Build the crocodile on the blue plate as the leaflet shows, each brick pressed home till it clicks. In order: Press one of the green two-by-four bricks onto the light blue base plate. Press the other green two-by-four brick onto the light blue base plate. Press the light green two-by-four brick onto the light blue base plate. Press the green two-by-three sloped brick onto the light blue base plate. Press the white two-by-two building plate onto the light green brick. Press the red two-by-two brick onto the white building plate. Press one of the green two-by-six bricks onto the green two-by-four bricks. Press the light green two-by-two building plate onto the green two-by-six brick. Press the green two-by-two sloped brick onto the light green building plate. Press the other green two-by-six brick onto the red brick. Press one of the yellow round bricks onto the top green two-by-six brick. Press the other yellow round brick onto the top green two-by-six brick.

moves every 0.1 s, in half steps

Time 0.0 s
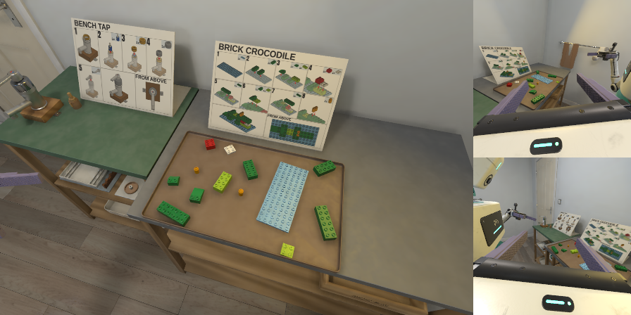C554 R509591242436507576577508564128e531654163 L396606305599507514515471405128e321647236

hold
B500500506
B500500520
B500500536
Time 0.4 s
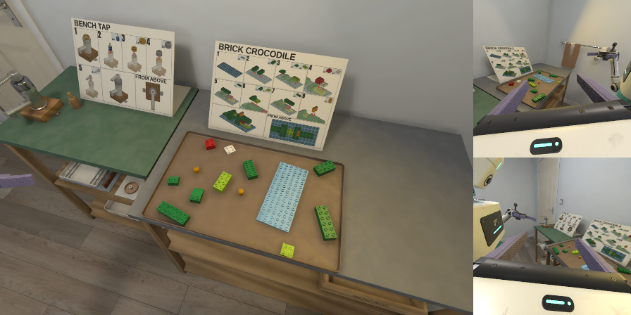C554 R507591245433507574574508567128e532654166 L391606304598507518519472406128e320647234

R498500501 L497500499 B500500542
B500500535
L500500500 B500500518
R502500499 L503500501 B507500504
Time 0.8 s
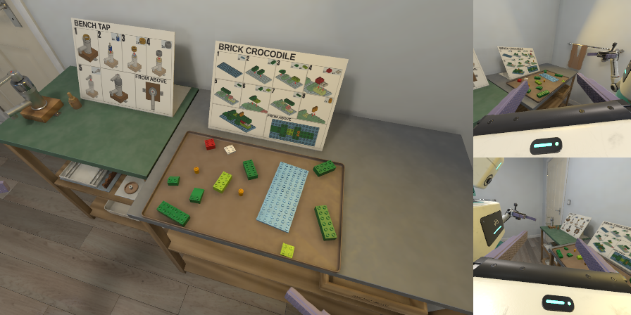C554 R502591252427507568568508573128e535654177 L382606300596507526527472408128e317647223

B521500499
B537500499
B547500500
B549500501
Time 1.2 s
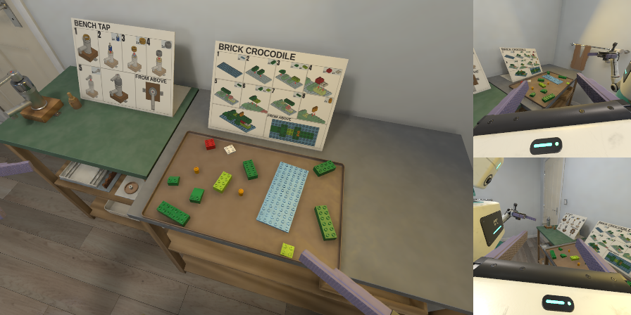C554 R510592267427507568568508573128e541654189 L390606316596507526527471408128e323647236

B544500501
B532500500
B515500500
hold
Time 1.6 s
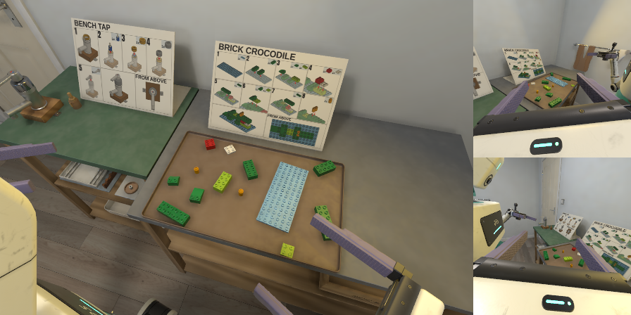C554 R515592278427507568568508573128e547654202 L395606326596507526527471408128e330647249

hold
hold
hold
hold
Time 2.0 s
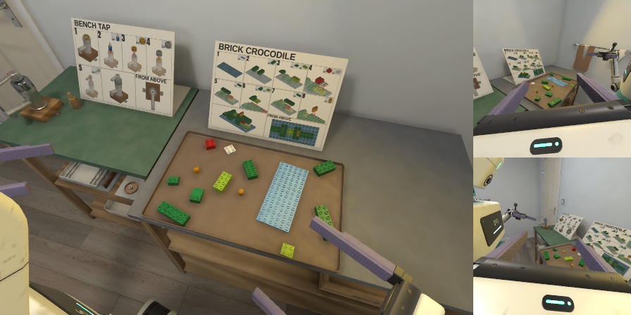C554 R515591277427507568568508573128e547654201 L395606325596507526527471408128e329647248

R499510522496506495460
R497524546492512488460
R494536570488514485460
R494544587488516485460
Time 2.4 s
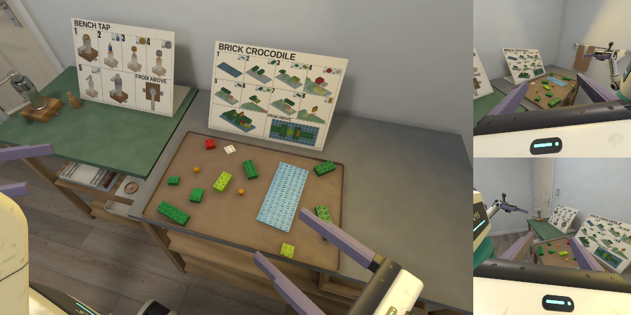C554 R514597288433518572574507567086e550651202 L395606325596507526527472408128e329647248

R492548594489516487460
R492550594490516489468
R494550593488516489500e514486540
R494550593488516489500e509488552
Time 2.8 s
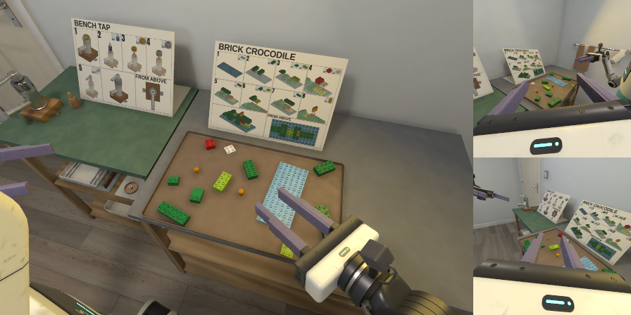C554 R512608309444530577582505558046e554647208 L395606326596507526527471408128e329647248

R493552591490514489500
R493554591490514489500
R493554591489514491500
R493554589489514491500
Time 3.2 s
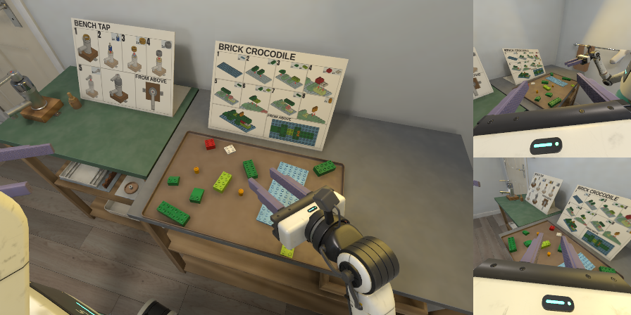C554 R510620329454541579587504549046e554645221 L395606326596507526527471408128e329647248

R492556587489514491500
R492560587489514491500
R494562587489514491500
R494564582487514492500e463504564
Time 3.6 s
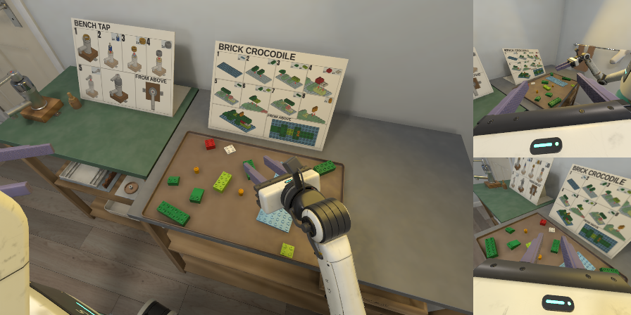C554 R509632345463549579591502541046e549645235 L395606326596507526527471408128e329647248

R493568578487514492500
R492572577487514492500
R494578570487514494500
R495582559487514494500
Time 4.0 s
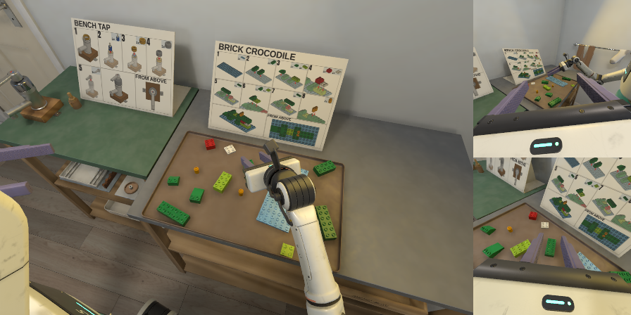C554 R508650363475560576595501531046e541645247 L395606326596507526527471408128e329647248

R498572539490512495500
R500554519494508496500
R501530508497504497500
R499510503
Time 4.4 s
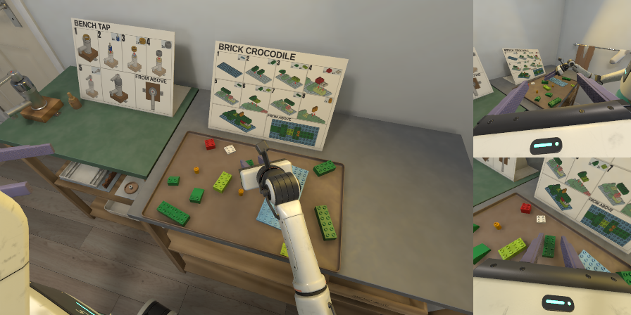C554 R507660367480564574596500527046e537646250 L395606326596507526527471408128e329647248

hold
hold
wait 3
R497522499
R496540499501500502500
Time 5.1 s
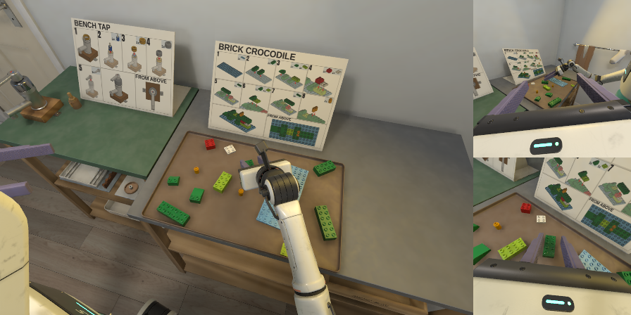C554 R507661367480564574596500527046e536647250 L395606326596507526527471408128e329647248

R496538499
R498522501500500500460
R500512500500500500460
R500504500500500500460
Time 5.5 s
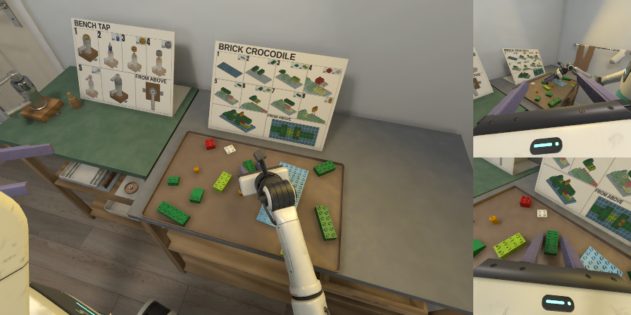C554 R506667367480564574596500527045e535649248 L395606326596507526527471408128e329647248

R500500500500500500460
R500498500500500500490
R500498500500500500490
R500496500500500500490
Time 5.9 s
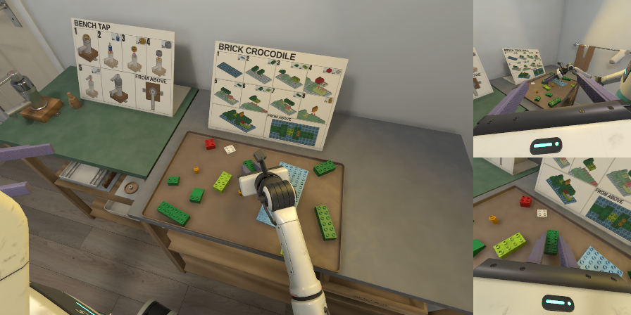C554 R506667367480564574596500527031e535649248 L395606326596507526527471408128e329647248

R500476500
R503454497500496500500
R514444485498480501500
R526444470498462501500e541466496
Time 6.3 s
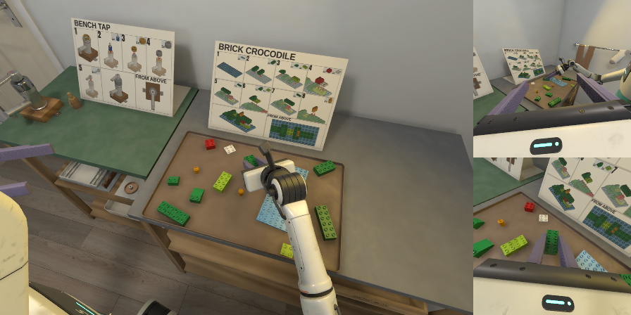C554 R508658365472565571593500536031e539645249 L395606326596507526527471408128e329647248

R541460454500450500500
R550478443500446500500
R556494436500446500500
R558506436498448501500
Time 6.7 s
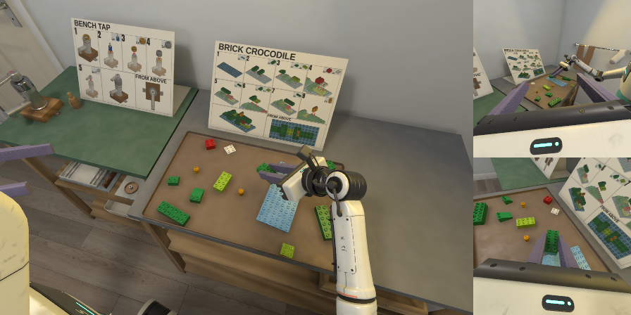C554 R520654352447565555572500569031e549638246 L395606326596507526527471408128e330647248

R557520438498448501500
R552532442500448500500
R536538458500458500500
R519538475500470500500
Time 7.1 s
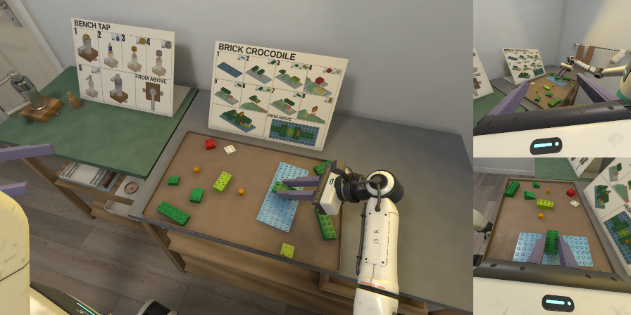C554 R529659342432564536547501588031e551632248 L395606326596507526527472408128e330647248

R505526490
R501510497499496498500
hold
hold
hold
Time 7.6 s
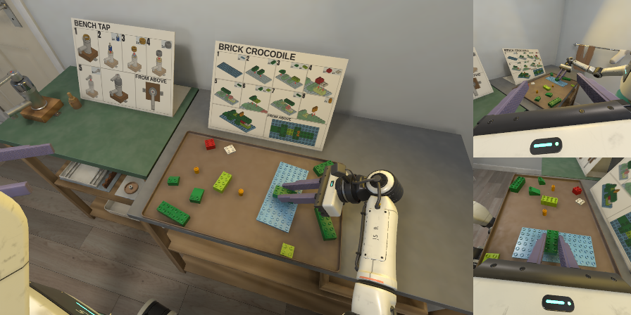C554 R529662341430564531541501591031e551630250 L395606326596507526527471408128e329647248

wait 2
R498504501
R496506501
R496506501
R498506501
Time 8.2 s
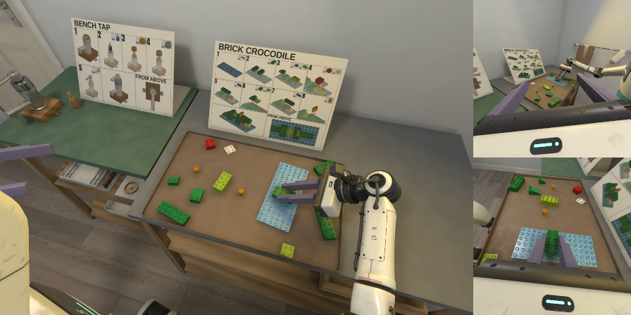C554 R529663341430564531541501591031e550631250 L395606326596507526527471408128e329647248

R500508500
R500512500
R500512500
R500510500
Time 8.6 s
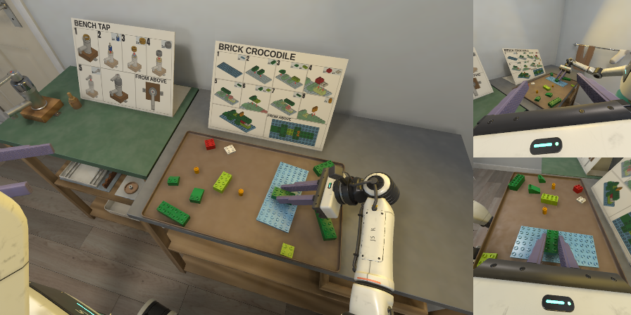C554 R529665341430564531541501591031e550631250 L395606325596507526527472408128e330647248

hold
hold
R500528500
R500542500497500497500
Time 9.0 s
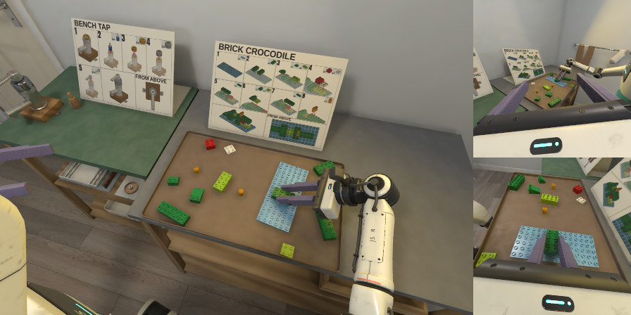C554 R529666341429563532541500591031e550631250 L395606325596507526527472408128e330647248

R500546500496500493500
R500542500
R500544500493500492500
R500542500
R500532500496502493500
R502522499497502497500
